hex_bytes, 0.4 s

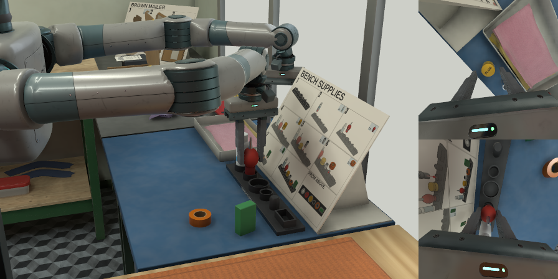R 99 583 1274, 0 100 0, -96 0 -28, 42. L 216 586 1564, 0 100 -1, -97 0 24, 68. Base. Camera 656, -1 38 92, 100 2 0

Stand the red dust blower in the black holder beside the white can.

7FC801856800800800AE2800800800800800800785800800800
